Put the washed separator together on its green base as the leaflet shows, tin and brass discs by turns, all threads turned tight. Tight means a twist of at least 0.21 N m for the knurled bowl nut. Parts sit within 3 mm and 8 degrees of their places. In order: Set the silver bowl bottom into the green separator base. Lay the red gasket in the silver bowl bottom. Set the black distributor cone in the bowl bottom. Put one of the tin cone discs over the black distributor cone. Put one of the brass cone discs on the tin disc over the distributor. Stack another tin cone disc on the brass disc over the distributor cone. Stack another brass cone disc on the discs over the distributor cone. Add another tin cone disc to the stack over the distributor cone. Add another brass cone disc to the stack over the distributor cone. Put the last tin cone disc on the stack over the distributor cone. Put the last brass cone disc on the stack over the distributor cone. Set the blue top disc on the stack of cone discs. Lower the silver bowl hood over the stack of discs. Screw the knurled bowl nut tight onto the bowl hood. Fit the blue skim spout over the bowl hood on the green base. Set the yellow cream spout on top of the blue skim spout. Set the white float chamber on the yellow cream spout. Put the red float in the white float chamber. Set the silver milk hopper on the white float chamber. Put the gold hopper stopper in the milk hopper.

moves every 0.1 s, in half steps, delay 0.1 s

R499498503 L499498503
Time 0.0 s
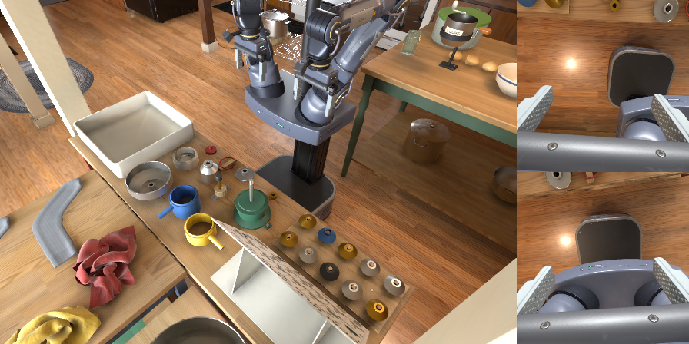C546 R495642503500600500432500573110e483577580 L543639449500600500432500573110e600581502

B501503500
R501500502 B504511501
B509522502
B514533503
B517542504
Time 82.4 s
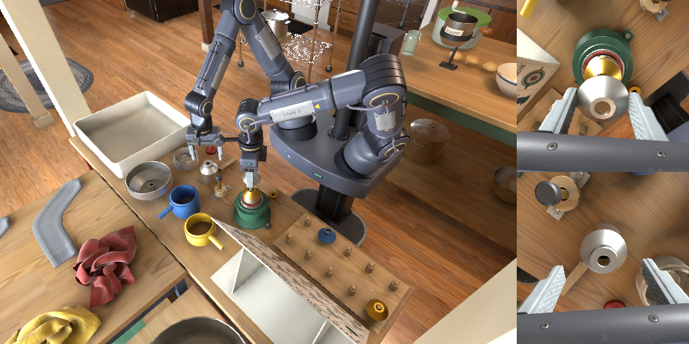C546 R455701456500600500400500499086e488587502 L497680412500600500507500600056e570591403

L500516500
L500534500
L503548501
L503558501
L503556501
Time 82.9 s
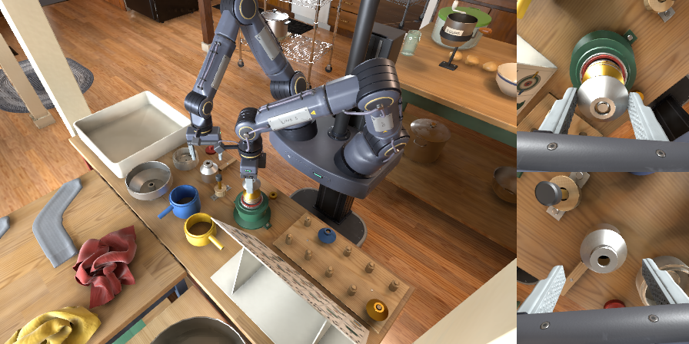C546 R455701456500600500400500499086e488587502 L497688412500600500507500600056e567593403

L503542501
L501524502500500500512
L501510502
hold
hold
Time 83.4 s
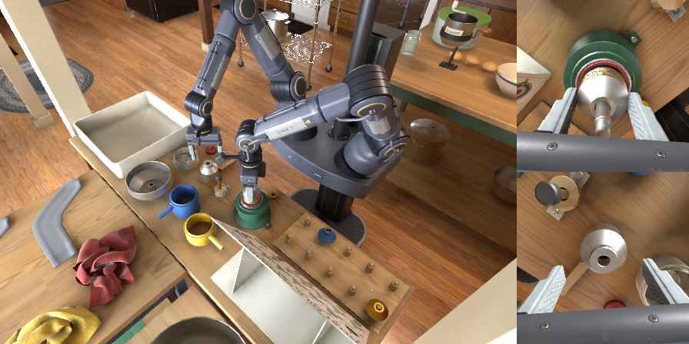C546 R455701456500600500400500499086e488587502 L497696412500600500507500600056e563596402

hold
hold
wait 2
L517488496
L534476489500500500504
L560470471
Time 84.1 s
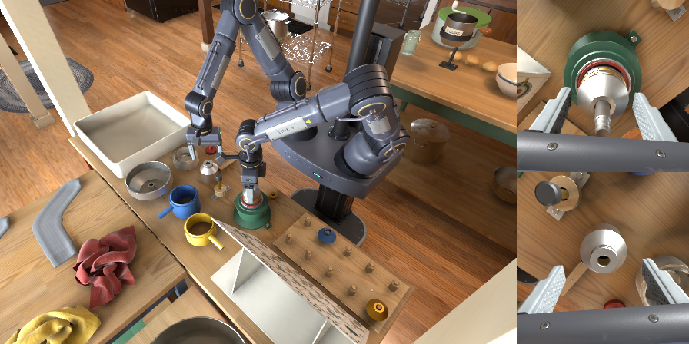C546 R455701456500600500400500499086e488587502 L498695412500600500507500600068e564595402

L579474452
L588484437
L585494429
L582502426
L583508423e566496483
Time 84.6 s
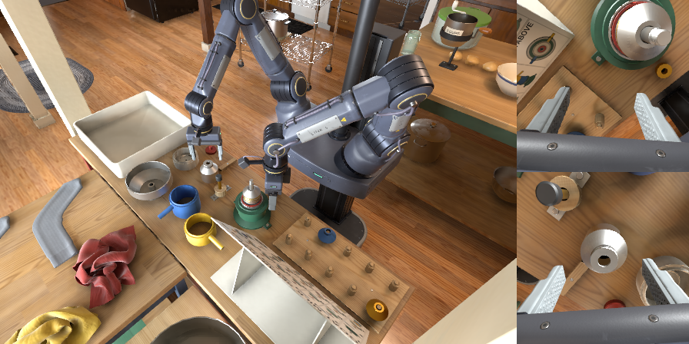C546 R456701456500600500400500499086e488587502 L516690399500600500507500600072e582589399

L580512422e559500483
L579516421
L573518423
L576518420
L573518423
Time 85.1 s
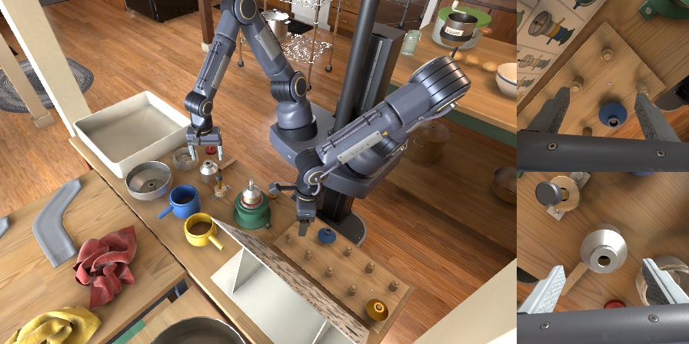C546 R456701456500600500400500499086e488587502 L536694379500600500507500600072e597589395

L575520421
L575522421
L573524420
L573524420
L573524423
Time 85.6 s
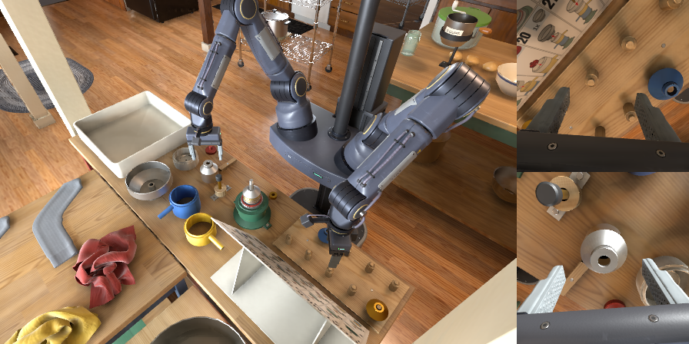C546 R456701456500600500400500499086e488587502 L556700358500600500507500600072e606591392

L573522423
L575522421
L572522425
L572522428
L558516443
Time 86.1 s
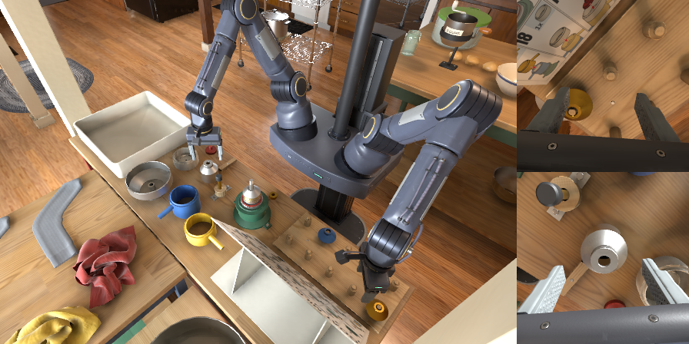C546 R456701456500600500400500499086e488587502 L574706337500600501508499600072e611597385

L540510460
L519502482
L507500495
hold
hold
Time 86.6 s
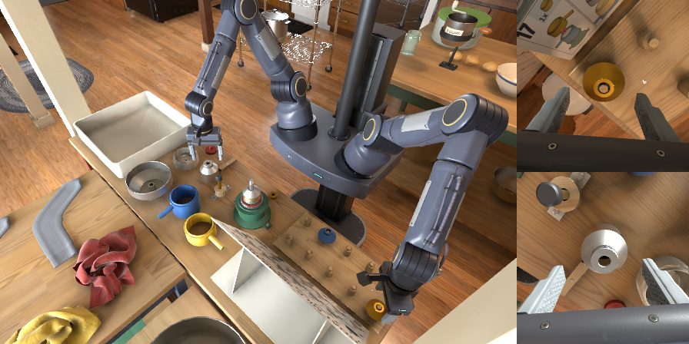C546 R456701456500600500400500499086e488587502 L584709328500600500508500600072e614601381

hold
hold
L498498504
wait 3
L499508503
L499520503
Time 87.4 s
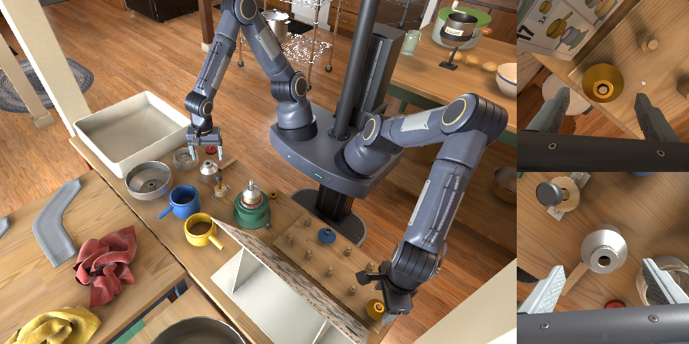C546 R456701456500600500400500499086e488587502 L583709328500600500507500600072e613601382

L501534504
L502542503
L501538502
L499526503
L499512503
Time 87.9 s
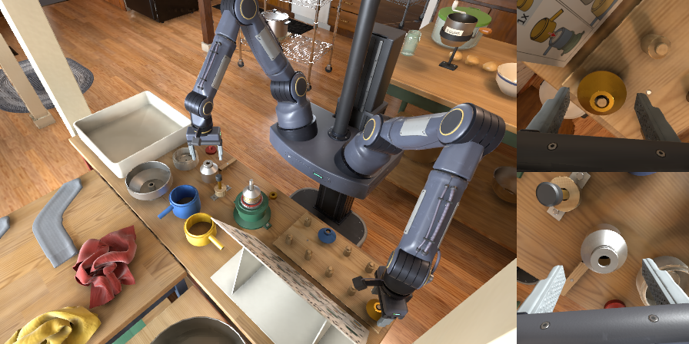C546 R456701456500600500400500499086e488587502 L583717329500600500508500600072e612605378

hold
hold
L500498500498498501482
hold
L501498502500500500500
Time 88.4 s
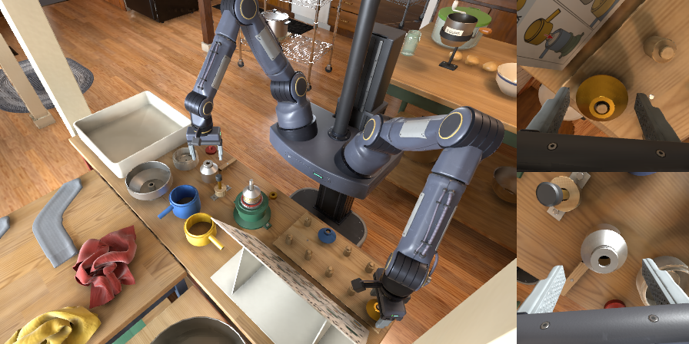C546 R456701456500600500400500499086e488587502 L583719329500600500507500600072e612605377

hold
hold
L501498502500500500496
L501494502
L499482503
L496464505
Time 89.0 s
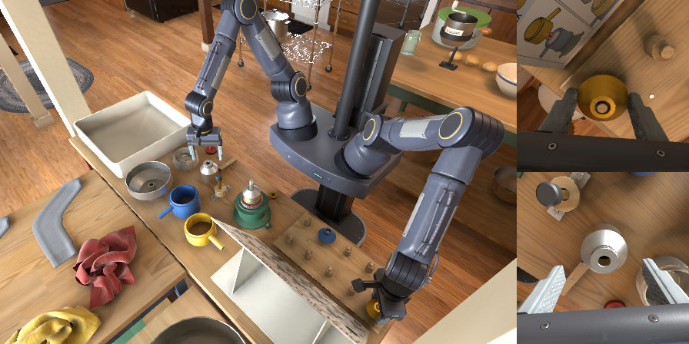C546 R456701456500600500400500499086e488587502 L583719329500600500507500600056e612605377

L482446520
L466434536
L449432553
L438440562
L431448570
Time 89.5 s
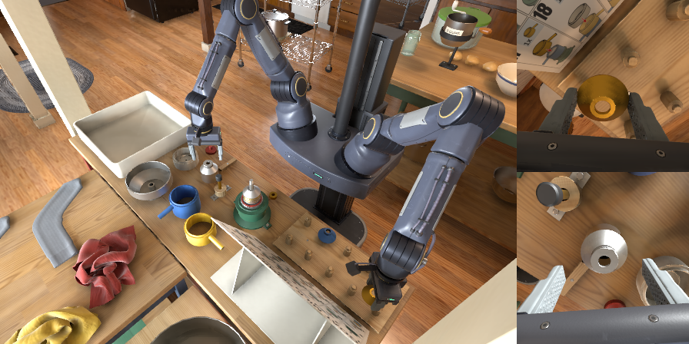C546 R456701456500600500400500499086e488587502 L577706335500600500507500600056e611597385

L430454571
L428456575
L428460575
L426464576e485486517
L428466575e484490511
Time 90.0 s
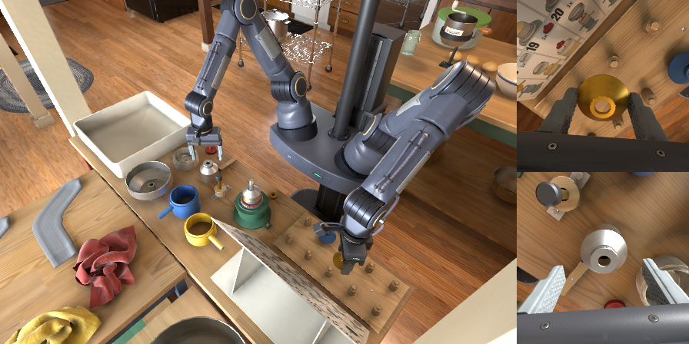C546 R456701456500600500400500499086e488587502 L558694353500600500507500600056e607590394

L426468573e478492510
L425468574
L423470578
L424472577
L424474577
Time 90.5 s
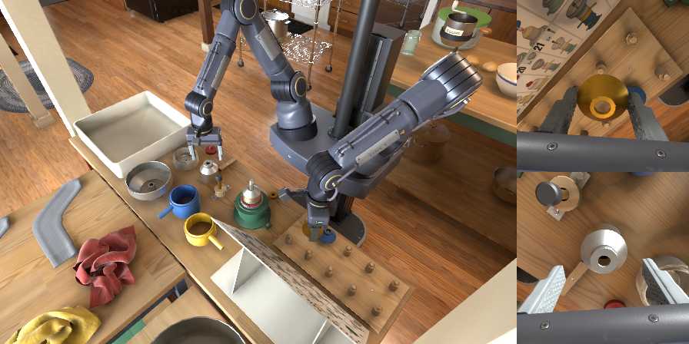C546 R456701456500600500400500499086e488587501 L538686372500600500507500600056e601587397

L424474577
L424476577
L424480577
L424482577
L424484577
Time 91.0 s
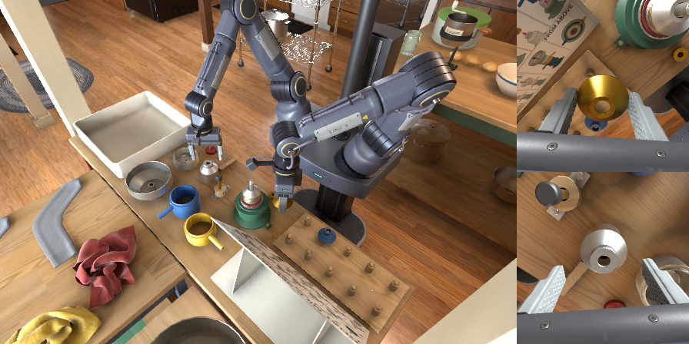C546 R456701456500600500400500499086e488587501 L518680392500600500507500600056e589588399

L424488577
L428496575
L445506558
L466514536
L484510516
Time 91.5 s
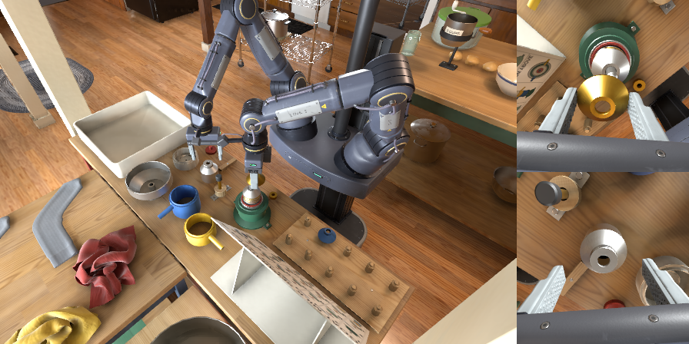C546 R455701456500600500400500499086e488587502 L499678410500600500507500600056e572591403

hold
hold
hold
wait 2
L504500499
hold
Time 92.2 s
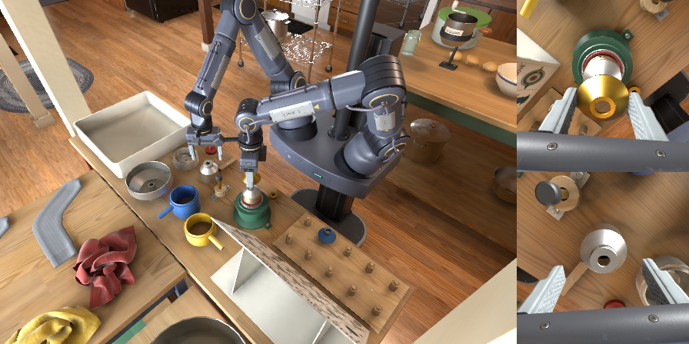C546 R455701456500600500400500499086e488587502 L497680412500600500507500600056e569592403

hold
hold
L501518502
L500540500
L502560499
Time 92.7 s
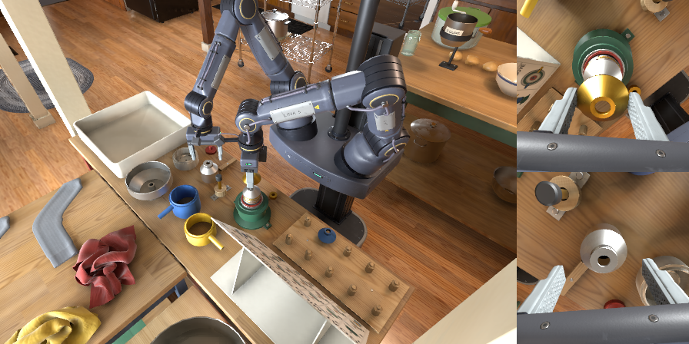C546 R456701456500600500400500499086e488587502 L497681412500600500507500600056e569592403

L502562499e475522485
L503548501e481520486
L503530501500500500512
L503514501
hold
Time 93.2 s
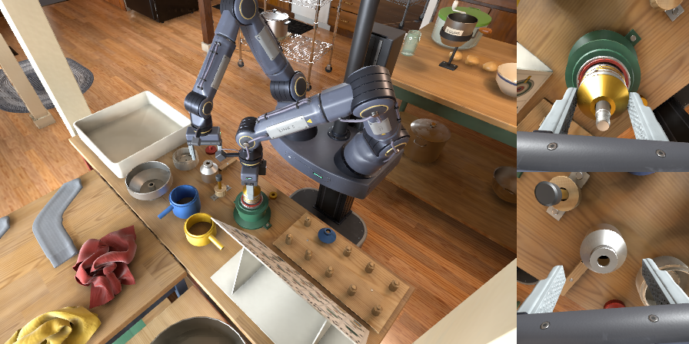C546 R455701456500600500400500499086e488587502 L497694412500600500507500600056e564596400

hold
hold
hold
L522494500
L545492495498500501472
L576492486
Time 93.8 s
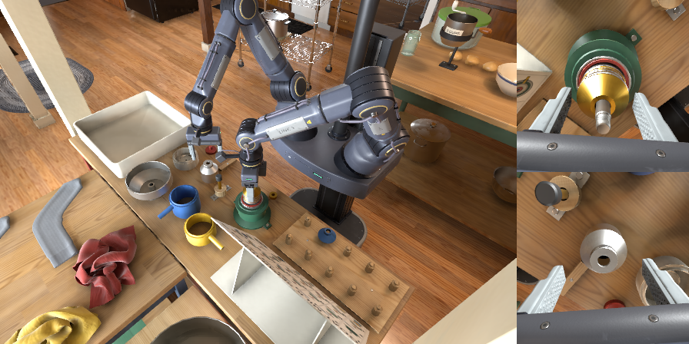C546 R455701456500600500400500499086e488587502 L498695412500600500507500600068e565596400

L596494480
L608500469
L607508462
L603516455
L602522451
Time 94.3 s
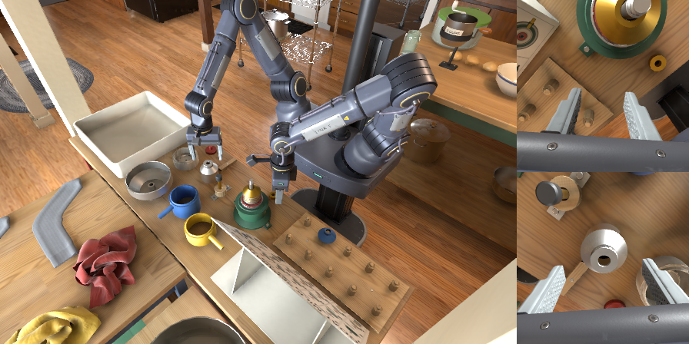C546 R456701456500600500400500499086e488587502 L522694406499600499507501600040e584588400

L596528448
L594532447
L593534448
L591534449
L571526463
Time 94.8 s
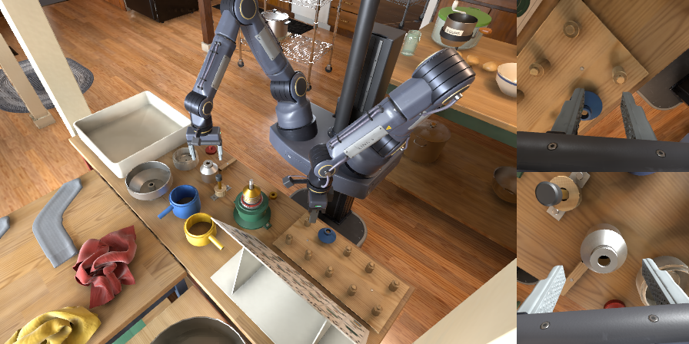C546 R456701456500600500400500499086e488587502 L547702392500600500507500600040e600586399

L552518476
L528510491
hold
hold
hold
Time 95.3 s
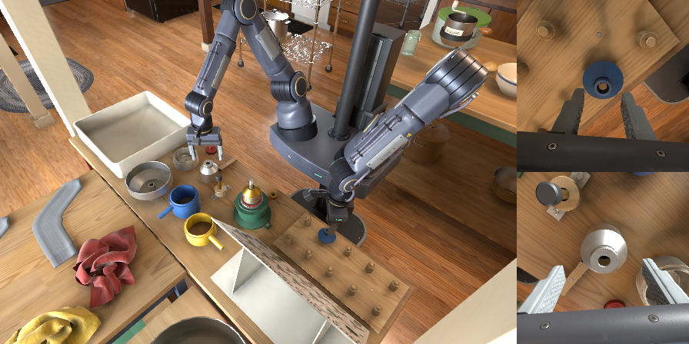C546 R456701456500600500400500499086e488587502 L558707386500600500507501600040e605586399

hold
hold
L500498500
hold
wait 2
L499518503
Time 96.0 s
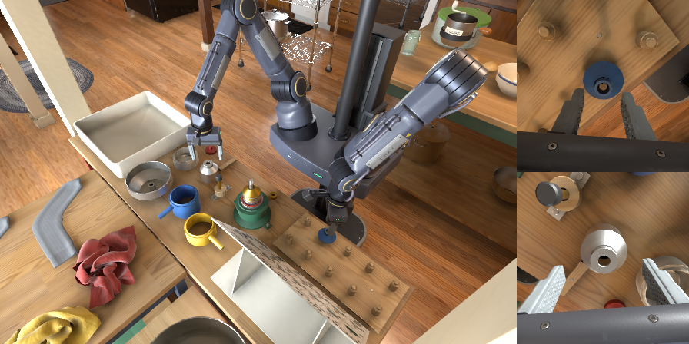C546 R456701456500600500400500499086e488587502 L558707386500600499507501600040e605586399

L499534503
L499538503
L501526502
L501514502
hold
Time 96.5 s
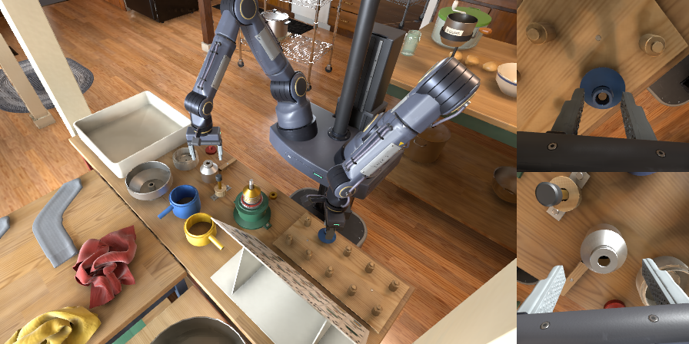C546 R456701456500600500400500499086e488587502 L558713386500600500507500600040e600589394

hold
L503498501500500500479
hold
hold
hold
hold
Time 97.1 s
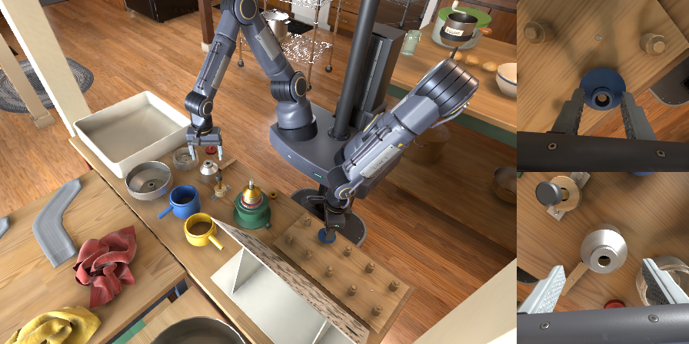C546 R456701456500600500400500499086e488587502 L558714386500600500507500600039e600589394

hold
L500496500
L500484500
L498466501500500500497
L490440507
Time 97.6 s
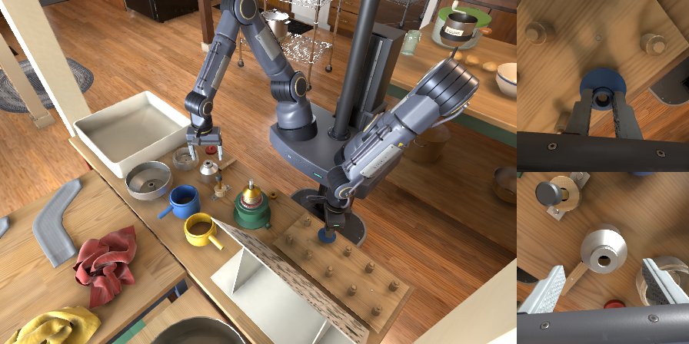C546 R456701456500600500400500499086e488587502 L558713386500600500507500600022e601589395

L478420513
L458414520
L441416527
L430422532
L426430534
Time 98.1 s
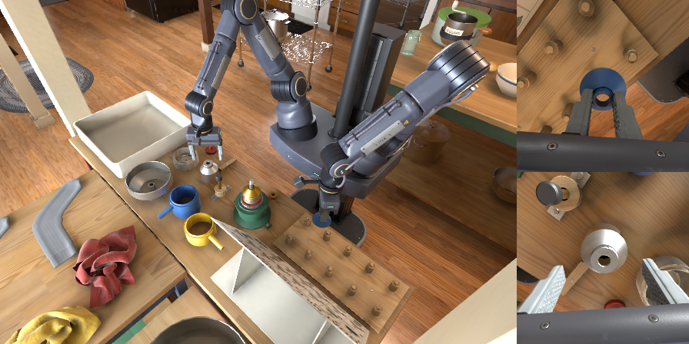C546 R456701456500600500400500499086e488587501 L550694390500600499507501600022e607584404

L422438535
L417442538
L415450539
L409456541
L405464542
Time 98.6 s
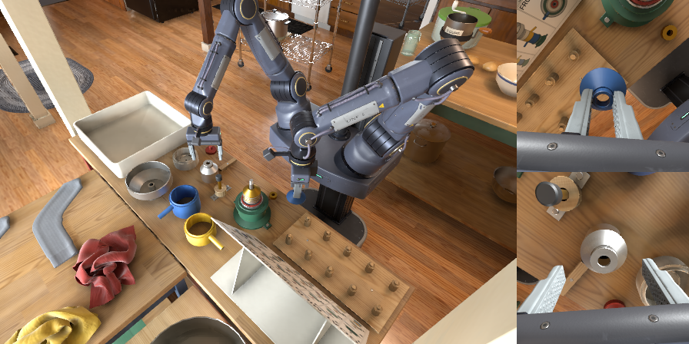C546 R456701456500600500400500499086e488587501 L529678399500600499507501600022e598584404

L408474542e423520488
L408486542
L411500540
L428508533
L453512523
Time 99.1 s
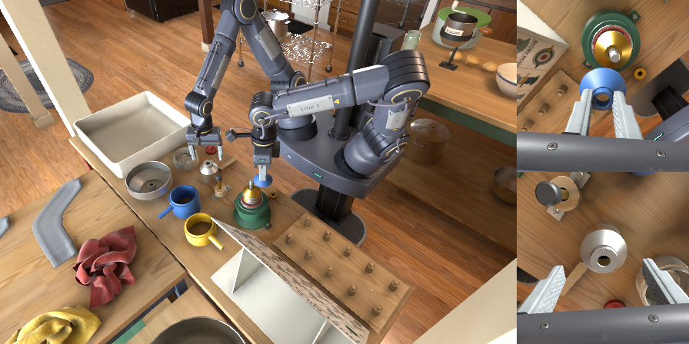C546 R456701456500600500400500499086e488587502 L504673409501600500507500600022e577589402

L480508509
hold
hold
L503498501501500502500
R501500502 L501502502
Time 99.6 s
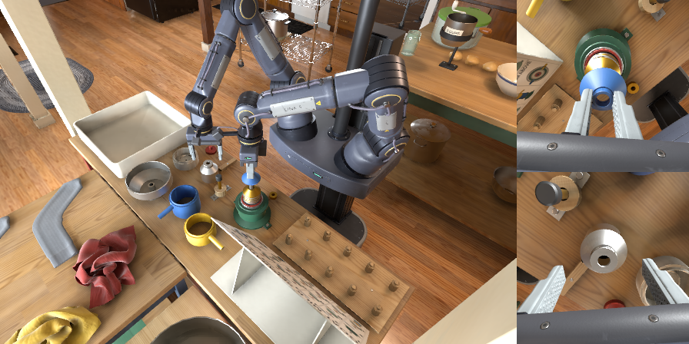C546 R456701456500600500400500499086e488587502 L497675412500600500507500600022e571591403

R501508502 L503518501
R501518502 L502536499
R501528502 L502552499
R500538500 L503558501
R501552502e478520464 L503548501
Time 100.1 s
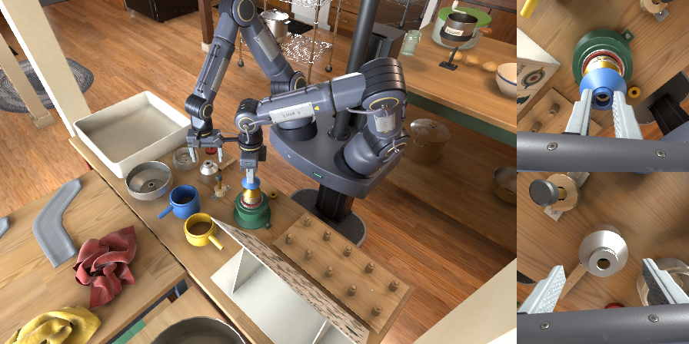C546 R455704456500600500400500499086e487588500 L497681412500600500507500600022e569593402

R503558501e475526461 L503528501
R503546501e479522470 L503512501
R503528501e486516483
R501510502e494508492
Re498504497
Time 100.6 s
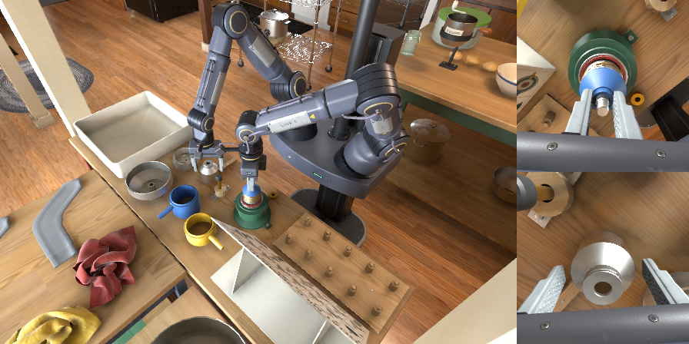C546 R455716456500600500400500499086e482593493 L497689412500600500507500600022e567595401

hold
R503498501500500500478 L501498502500500500514
hold
hold
hold
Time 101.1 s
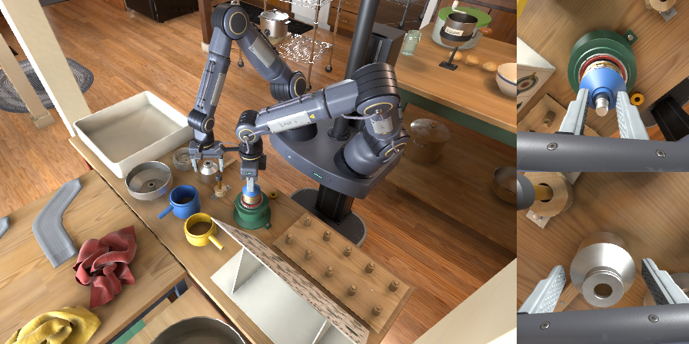C546 R455717456500600500400500499077e481593492 L497688412500600500507500600036e566595401

hold
hold
hold
R502498499500500500496
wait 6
R503480501 L518490497
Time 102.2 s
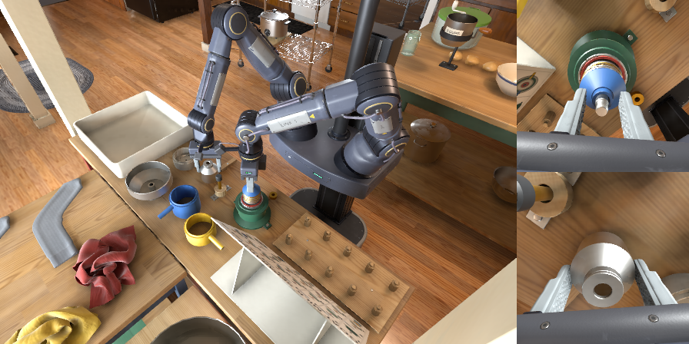C546 R455717456500600500400500499067e481593492 L497688412500600500507500600036e566595401

R504460499 L535480495
R510430493 L561468489
R517410483 L578462482501502504540
R527400472 L588458476501506512540
R538404464 L587458471502510520540
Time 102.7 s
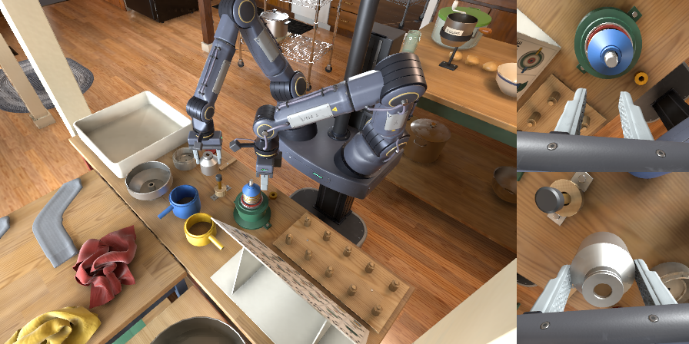C546 R457702454500600500400500499067e487588498 L510682409497600500508500600036e578589401

R545412456 L582460467504512527540
R549418451 L580462464503512529540
R552424445 L580462461504514531540
R558430440 L580462461506514533528
R562438435 L581464459508514533500
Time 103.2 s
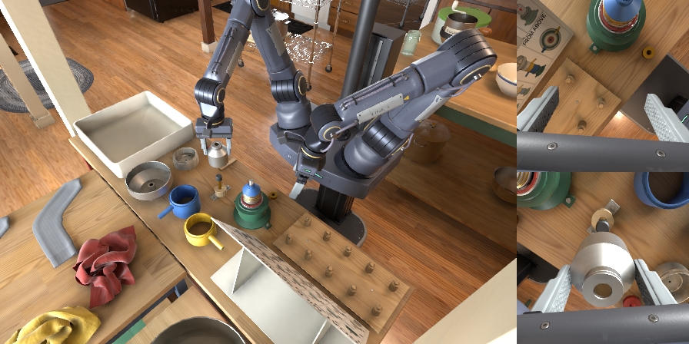C546 R470680441500600500400500499067e497582503 L531672400472596505519500598103e613581410

R565448436 L578468458509516530500
R567456429 L577468454508516533500
R571468427 L576468455508516533500
R572482425 L576470455509516530500
R569496430 L570474457509514528500
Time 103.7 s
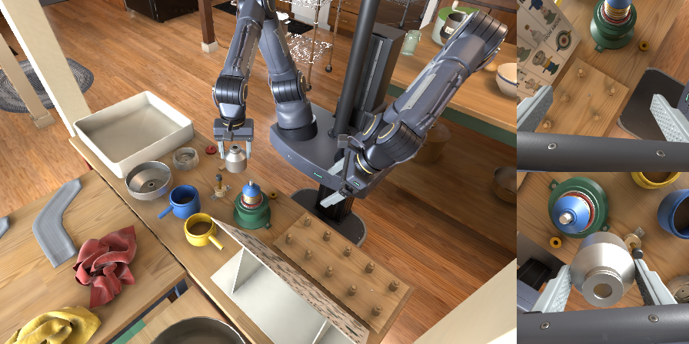C546 R487668423500600500400500499067e501582496 L552663388447583517531500595110e628579431

R553508446 L556486466508510521500
R537514465 L539494475505508514500
R519510485 L520498491
hold
hold
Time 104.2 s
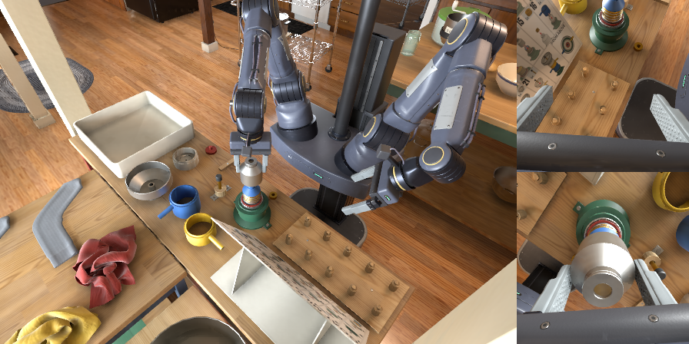C546 R497671412500600500400500499067e504584485 L562661381438574525538500593110e626579429

L499500503500500500500
hold
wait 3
R499498503 L499498503
R498498504
L501498504
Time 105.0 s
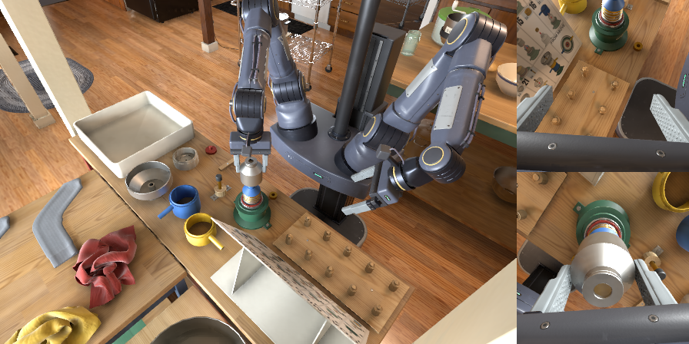C546 R497671412500600500400500499067e504584485 L562661381438574525538500593110e626579429

L501498504
hold
hold
R501506504
R502516506
R501532504
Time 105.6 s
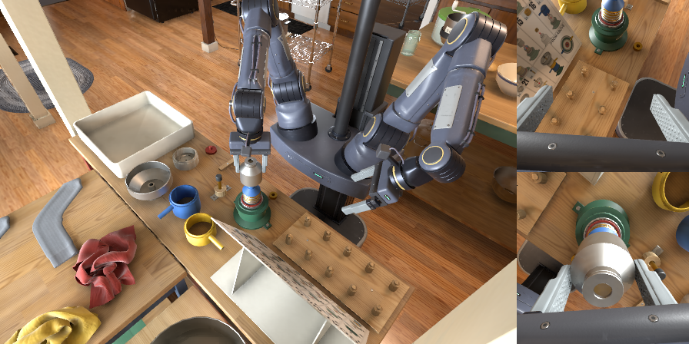C546 R497672412500600500400500499067e504584485 L562661381438574525538500593110e626579429

R499546503
R499564503
R499574503
R501572504
R501556502
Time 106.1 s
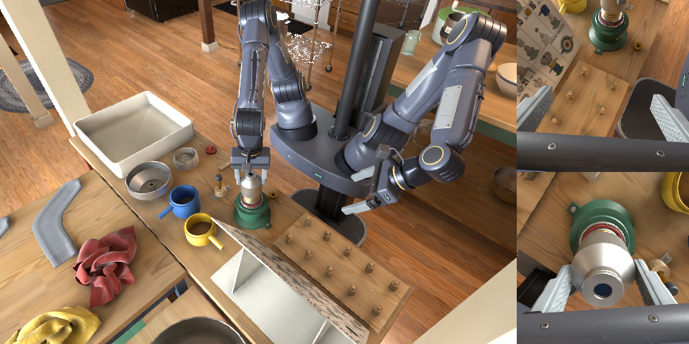C546 R497687413500600500400500499067e502586480 L562661381438574525538500593110e626579429

R499540503
R499524503500500500513
R499510503
hold
hold
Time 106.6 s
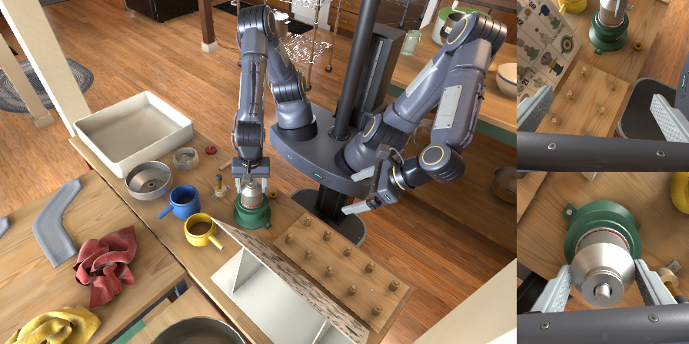C546 R497695413500600500400500499074e501589475 L562661381438574525538500593110e626579429

hold
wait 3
R503492518
R506486540
R510480564500496500500
R515480585500486500466
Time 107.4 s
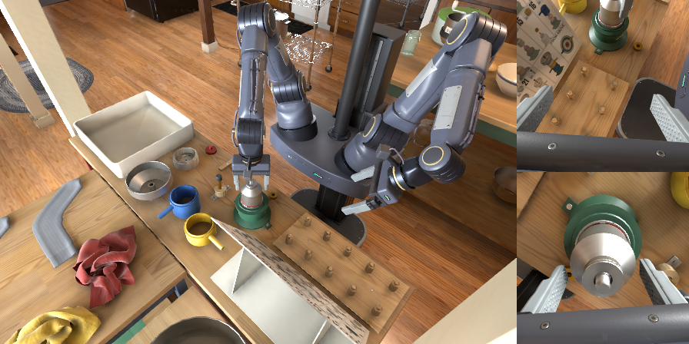C546 R497694416500600500400500499080e501587478 L562661381438574525538500593110e626579429

R519486594500464500500
R522496594500444500500
R526512589500426500500
R529530580500416500500
R533550555502414499500
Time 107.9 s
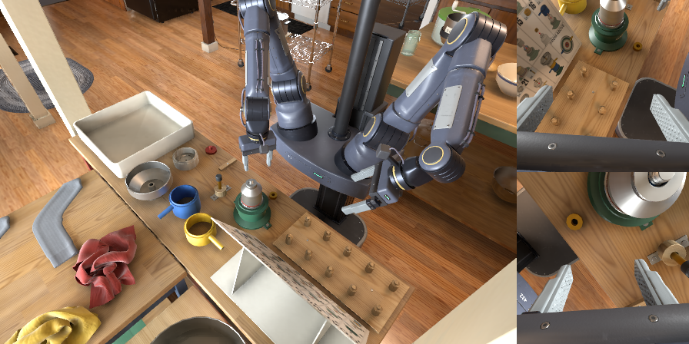C546 R502692439500600500408499462062e501581497 L562661381438574525538500593110e626579429

R536564531502414499500
R536572499500414500500e486522427
R535572473500414500500
R535564452500414500500
R529550441500420500500
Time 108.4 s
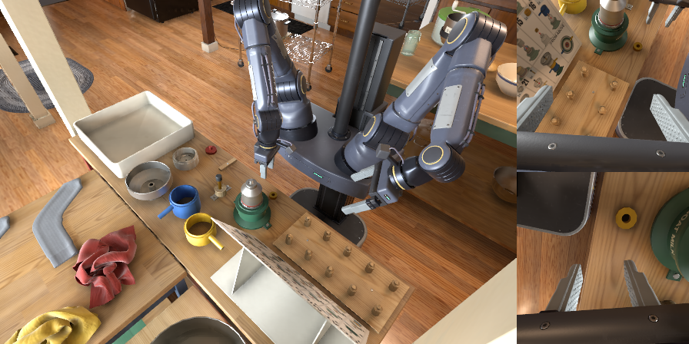C546 R511709443500600500462500408046e497586486 L562661381438574525538500593110e626579429

R520532447499438498500
R513518462499458498500
R506504484498480501500
R504500495
hold
